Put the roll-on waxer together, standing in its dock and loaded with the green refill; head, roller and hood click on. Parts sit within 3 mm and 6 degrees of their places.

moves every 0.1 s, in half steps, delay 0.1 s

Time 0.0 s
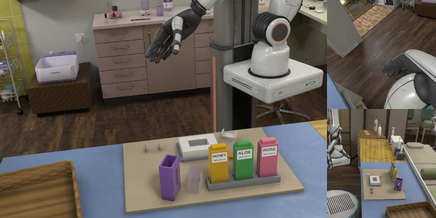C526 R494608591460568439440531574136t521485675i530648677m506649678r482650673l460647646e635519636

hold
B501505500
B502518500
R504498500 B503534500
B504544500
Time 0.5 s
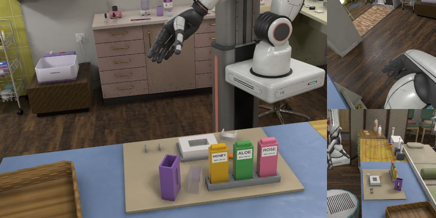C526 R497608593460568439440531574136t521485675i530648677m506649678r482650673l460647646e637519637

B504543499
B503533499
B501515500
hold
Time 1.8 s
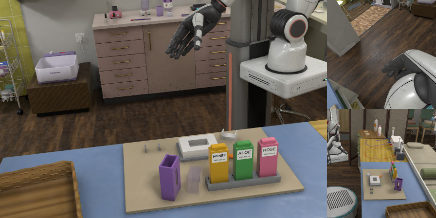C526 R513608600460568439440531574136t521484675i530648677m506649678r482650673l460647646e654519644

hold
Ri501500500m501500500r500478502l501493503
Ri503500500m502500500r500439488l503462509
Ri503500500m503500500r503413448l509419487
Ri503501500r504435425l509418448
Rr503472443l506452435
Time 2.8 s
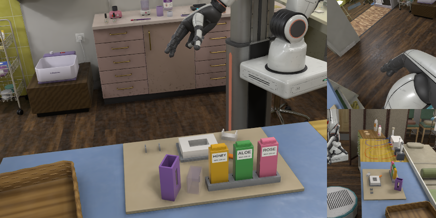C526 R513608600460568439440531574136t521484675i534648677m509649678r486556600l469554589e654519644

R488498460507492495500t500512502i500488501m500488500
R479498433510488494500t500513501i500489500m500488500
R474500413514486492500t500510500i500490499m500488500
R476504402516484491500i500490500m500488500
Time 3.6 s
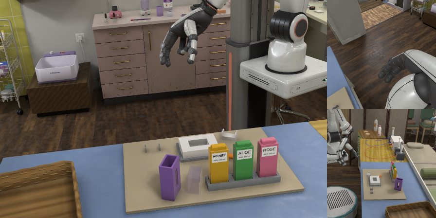C526 R506609570476581447430523568100t521501677i534622678m509623678r486557594l470556585e627512638

R488508395514486498500t500511500i500496500m500496500
R488508395515486500500t500501500i500499500m500499500
R490510394518486501500t500511500i499493500m500492499r500501497l500500498
R492512393516486502500t500502500i500499500m500499500r500500499l500499500
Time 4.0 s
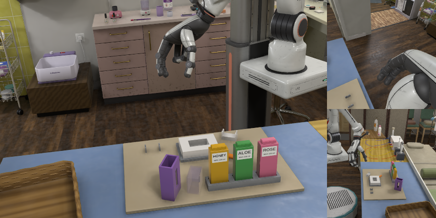C526 R503611548482588457424515563082t521512677i534615678m509616678r486557594l470556585e611513625

R492512393516486502500t500505500l500500501
R492514395517488504500t500502500r500500501l500500501
R493514397515488505500t500502500
R497516396515488505500
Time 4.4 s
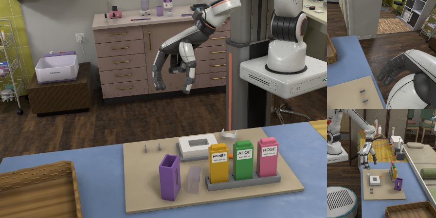C526 R501614525484594469418505557075t521517677i534614678m509614678r486557593l470555585e600518607

R497514396515488505500
R498516397516488507500
R498516397514486507500
R501520396514486507500
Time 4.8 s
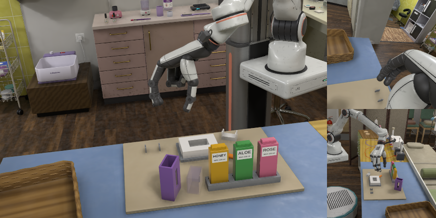C526 R500618503483597480414495550075t521518677i534614678m509614678r486557594l469555585e593529588

R504522397514486507500
R509528404514486509500
R512530411514486509500
R513528430509488507500
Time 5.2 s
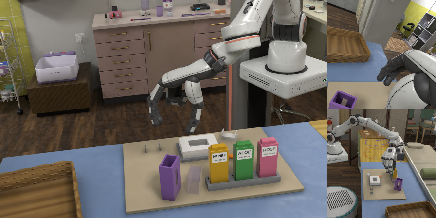C526 R501624481480598491409485540075t521518677i534614678m509614678r486557594l469555585e589546570

R511522452507492506500
R506508476
hold
hold
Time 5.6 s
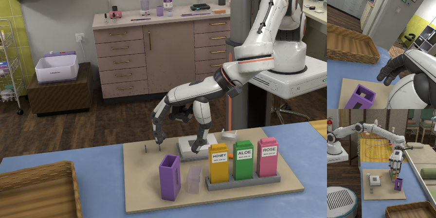C526 R503629470477597497408479533075t521518677i534614678m509614678r486557594l469555585e589560561

hold
hold
hold
R501496504
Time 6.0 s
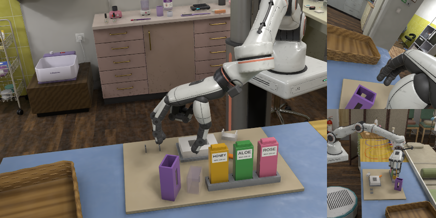C526 R503629470477597496408479533075t521518677i534614678m509614678r486557594l469555585e590560561

R501494504
hold
hold
hold
R492508497t500505500i500495500m500496500
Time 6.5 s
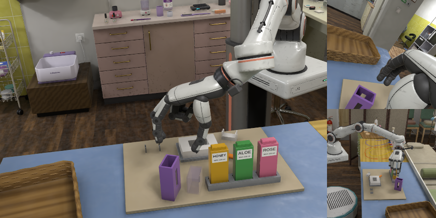C526 R503628470477597496408479533075t521518677i534614678m509614678r486557594l469555585e590559561

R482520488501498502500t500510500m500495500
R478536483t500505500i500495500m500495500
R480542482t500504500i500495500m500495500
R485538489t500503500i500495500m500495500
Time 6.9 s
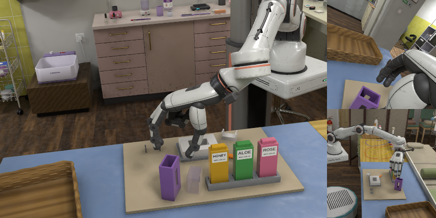C526 R500633467476597496408479532063t522525677i534609678m509610678r486557594l469555585e588566558

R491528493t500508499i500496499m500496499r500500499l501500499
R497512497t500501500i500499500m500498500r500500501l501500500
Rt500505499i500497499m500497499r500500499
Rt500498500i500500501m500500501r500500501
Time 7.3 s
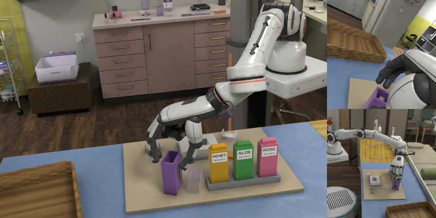C526 R497639465476597496408479532053t522530676i534604678m509605677r486557593l470555584e586574556

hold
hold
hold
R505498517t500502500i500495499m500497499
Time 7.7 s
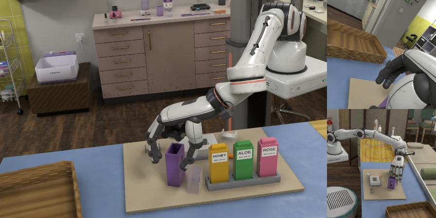C526 R497640465476597496408478532054t522529676i534604679m509605678r486557594l470555585e586574556

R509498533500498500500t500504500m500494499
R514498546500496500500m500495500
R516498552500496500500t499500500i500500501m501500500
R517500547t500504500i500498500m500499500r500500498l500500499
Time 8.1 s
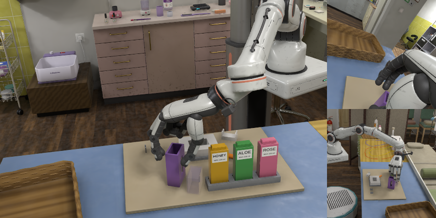C526 R499640470476597495407478531046t522532676i534600678m509600678r486557594l470555585e587563560

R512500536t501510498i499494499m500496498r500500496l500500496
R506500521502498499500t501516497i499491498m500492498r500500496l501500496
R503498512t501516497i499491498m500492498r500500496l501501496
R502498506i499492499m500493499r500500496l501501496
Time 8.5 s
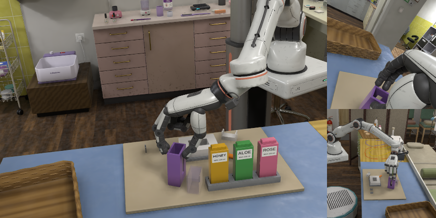C526 R501640478476597495407478529035t522540675i533596677m509597676r486557591l470555581e589553566

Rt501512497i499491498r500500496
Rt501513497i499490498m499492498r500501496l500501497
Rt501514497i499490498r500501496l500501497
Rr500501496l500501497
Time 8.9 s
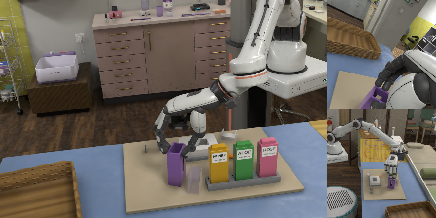C526 R501640478476597495407478529033t522541675i533595678m509595677r486557586l470557577e589552566

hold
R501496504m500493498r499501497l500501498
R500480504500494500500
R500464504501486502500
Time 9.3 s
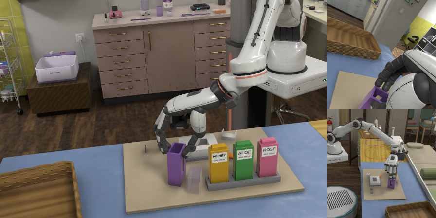C526 R501640478476597495407478529032t522540676i533594678m508594677r486558582l469558574e589552566

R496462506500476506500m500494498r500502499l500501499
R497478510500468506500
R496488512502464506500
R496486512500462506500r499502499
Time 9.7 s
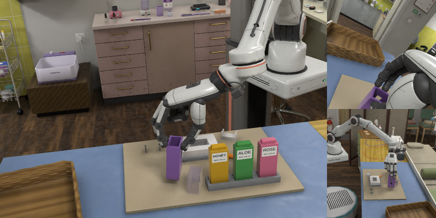C526 R500635479474596492404475513032t522540676i533594678m509594677r486560580l469559573e591544572

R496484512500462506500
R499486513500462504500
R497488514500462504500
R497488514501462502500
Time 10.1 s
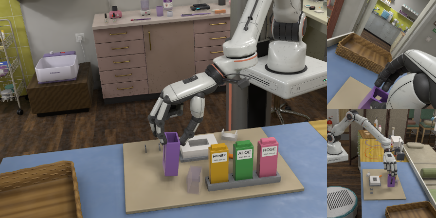C526 R499633480473595487405471488032t522540676i533594678m509594677r485561579l469560572e591535581

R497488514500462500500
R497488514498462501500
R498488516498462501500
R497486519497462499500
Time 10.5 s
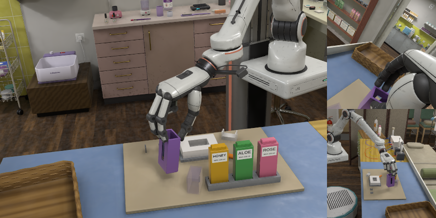C526 R499631483477595479415470457032t522540676i533594678m509594677r485561579l469560572e590530590

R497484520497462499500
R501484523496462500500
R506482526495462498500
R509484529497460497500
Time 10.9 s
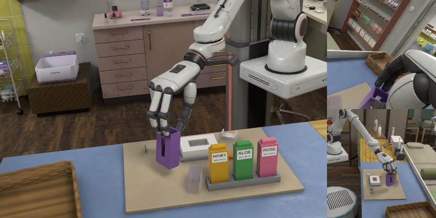C526 R499628486484595473430470435032t522540676i533594678m509594677r485561579l469560572e588527597

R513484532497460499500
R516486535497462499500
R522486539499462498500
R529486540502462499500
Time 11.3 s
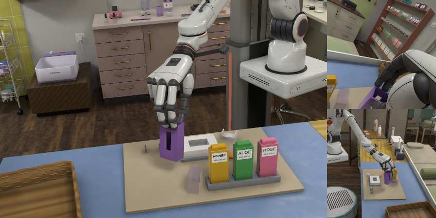C526 R502626492494595468452469418032t522540676i533594678m509594677r485561579l469560572e585525603

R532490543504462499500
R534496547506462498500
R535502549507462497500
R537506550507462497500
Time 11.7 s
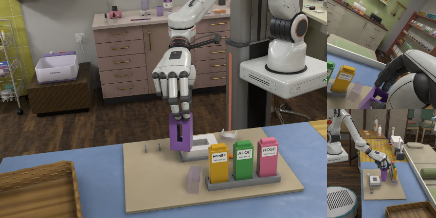C526 R510624502503595470477471407032t522540676i533594678m509594677r485561579l469560572e584524607

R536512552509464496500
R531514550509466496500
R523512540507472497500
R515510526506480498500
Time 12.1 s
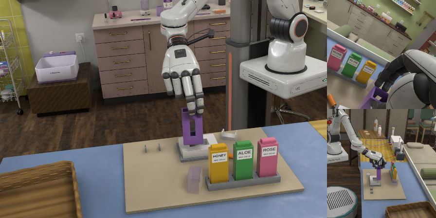C526 R518627513511597477503477403032t522540676i533594678m509594677r485561579l469560572e582525609

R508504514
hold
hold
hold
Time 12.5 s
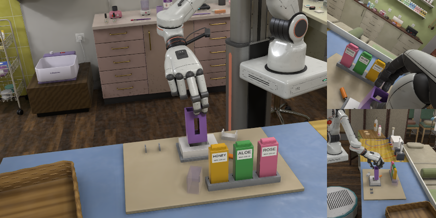C526 R520628517514597481511479403032t522540676i533594678m509594677r485561579l469560572e580525609

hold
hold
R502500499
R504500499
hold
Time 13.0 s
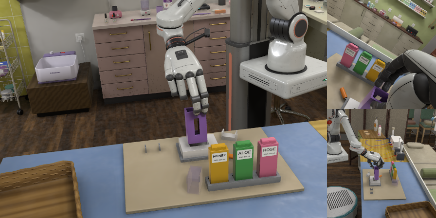C526 R520628517514597481511479403032t522540676i533594678m509594677r485561579l469560572e580525609

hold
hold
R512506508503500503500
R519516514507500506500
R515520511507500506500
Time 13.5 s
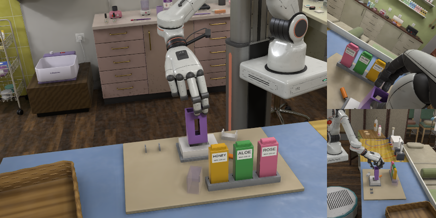C526 R521629517513597482511480403032t522540676i533594678m509594677r485561579l469560572e581525609

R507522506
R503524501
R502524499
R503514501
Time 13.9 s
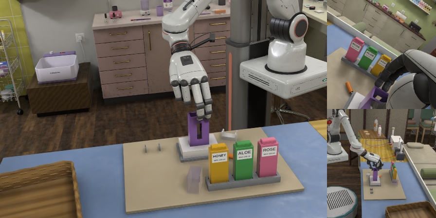C526 R522634519511598485511484402032t522540676i533594678m509594677r485561579l469560572e581525609

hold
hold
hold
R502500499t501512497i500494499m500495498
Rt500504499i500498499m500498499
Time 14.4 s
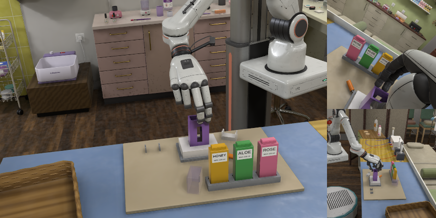C526 R522637519511598485512484402032t522540676i533594678m509594677r485561579l469560572e580525608

R502500499t500499500i500501500m500501500
Rt500499500m500501500
Rt500499500i500502500m500502500
R503494501t500501500i499500500m500500499
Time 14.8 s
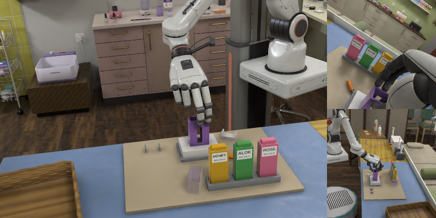C526 R522637519511598485512484402036t522538676i533595678m509595677r485561579l469560572e580526608

R503474501t500497500i500503500m500503500
R504452494t500498500i500502500m500502500r500499502l500499502
R517440467503500503500
R532446435506498504500t500499500i500501500r500500504l500500504
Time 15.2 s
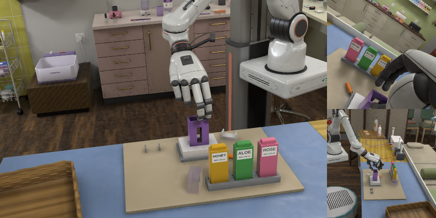C526 R522634519511598485511483402039t521536676i533597678m509597677r485561579l469559572e582524609

R545462413509500505500m500501501r500499505l501498506
R547478403507500506500l501499505
R549486403505500507500r501496506l501500504
R551490402504502505500r500497505l501498504
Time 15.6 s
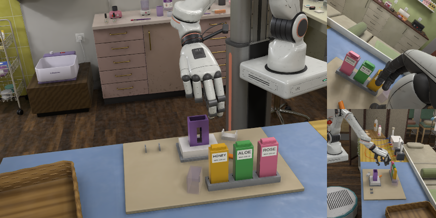C526 R529624504508599490512489401042t521535676i533598678m509599678r486560585l469558578e587524604

R552494404504502505500t500499500r500498505l501498504
R549500413503500507500r500500503l501498504
R538506433500500506500r500501502
R527510455500502504500r500501502
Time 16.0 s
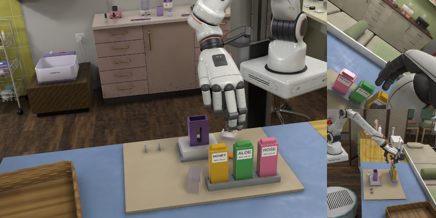C526 R539623483504600495512494401042t521535676i533598678m509599678r486556591l469556583e589528594

R513508478
hold
hold
hold
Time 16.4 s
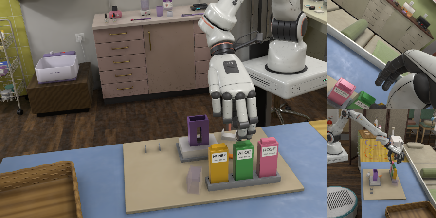C526 R544625474502600496512496401043t521534676i533598678m509599678r486557594l470555585e590529590

R501498504500500500500
R501500502
R504512500
R507528501t500502500i500498500m500497500
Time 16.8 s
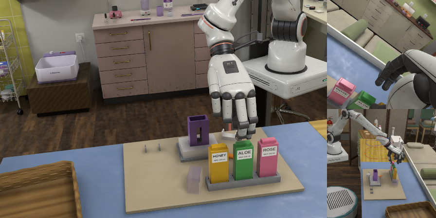C526 R544625475502600495511495401043t521534676i533598678m509599678r486557594l470555585e590529590

R510542503t500504500i500496500m500495500
R512544502m500495500
R512538502503500501500t500503500i500497500
R507528501i500499500l500500499
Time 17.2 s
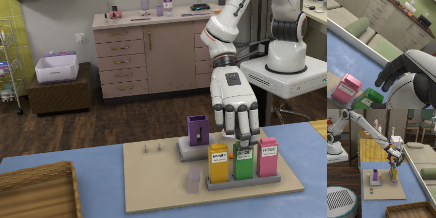C526 R546634475502600496512496401035t521538676i533595678m509594678r486557594l470555585e589531589

R505518502500500500500t501508498i500496499m500496498r500500497l500501497
R503508501t500503500i500496500m500495500r500500501l501500500
Rt500502501r500500501l501500501
Ri500497501m500497501
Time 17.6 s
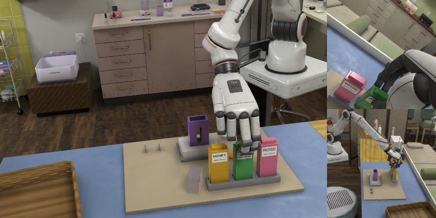C526 R547638475502600497512496401026t522543676i533591678m509590677r486557593l470556584e589532587

Rt499503500i500496500m500495500
Rt500505500i500495500m500495500
Rt500501500i500495500m500499500
Rt500505499i500498499m500498499
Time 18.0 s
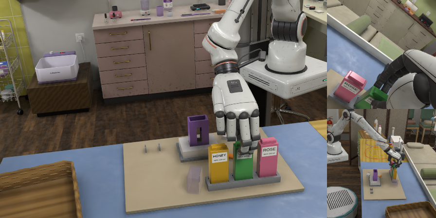C526 R546638474502600497512496401022t521543677i533587678m509586678r486557594l470556585e589532587

Rt501513496i499495498m500494497r500501497l500500497
Rt502522494i499492497m499490496r500500496l501500496
R501498504t502523493i499490497m499489496r500500496
Ri498489496m499488495r500500496l501501496
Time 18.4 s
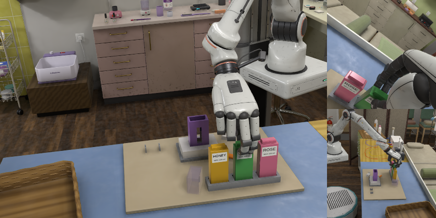C526 R546638474502600497512496401020t522544676i534586678m509586678r486557591l470556582e589532587

Rr500500496
Ri498489497r500500496l501501497
Rr500501496l500501497
hold
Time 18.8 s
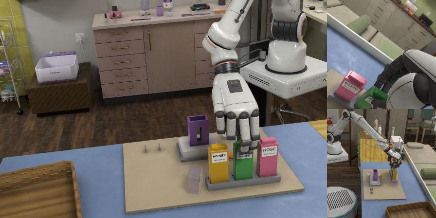C526 R547638475502600496512496401020t522544676i533586678m509585678r486557586l470557578e589532587

R501484502r499501496l500501497
R501462504
R500444522503500501500r499501497l500501497
R497440551508498503500
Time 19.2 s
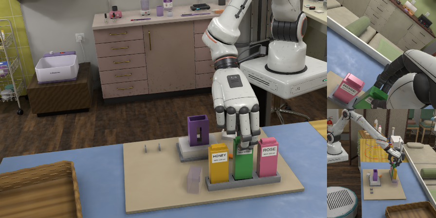C526 R546633475501600496511496401020t522544677i533586678m509585678r486558582l469558574e590531589

R489442574508498503500r500502498l500501498
R476444585507498501500
R463442584504500499500
R452436573499500498500r500502499
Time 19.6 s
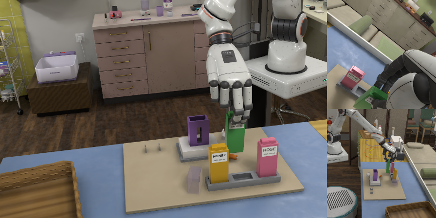C526 R542621491499600501513501401020t522544677i533586678m509585678r486560580l469559572e593524599

R445432567497500499500
R440434565496502500500
R437444568
R439464574500500500500
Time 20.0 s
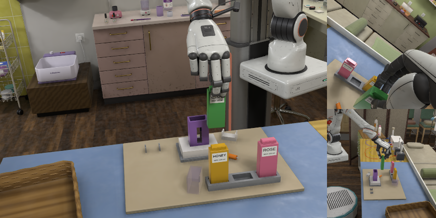C526 R530607505500600497511497401020t522544677i533586678m509585678r486561579l469559572e594520608

R450486568500500500500
R465504553
R480508532
R493504514
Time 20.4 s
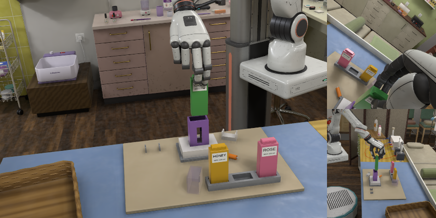C526 R521604517500600496511496401020t522544677i533586678m509585678r486561579l469559572e592519613

hold
hold
hold
hold
